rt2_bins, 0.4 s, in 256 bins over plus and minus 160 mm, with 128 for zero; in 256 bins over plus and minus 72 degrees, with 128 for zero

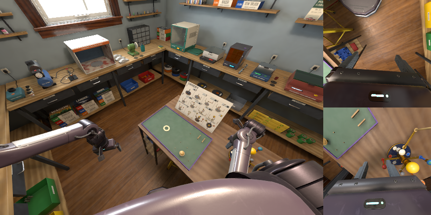R 275 -512 199, -1 0 -100, -4 -100 0, 54. L 458 234 139, 0 0 -100, 0 100 0, 110. Base. Camera 131 -21 854, 64 -17 -75, -26 -97 0

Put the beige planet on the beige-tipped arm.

0 157 194 117 128 128 156 130 128 128 128 128 128 128 0 128 128 128
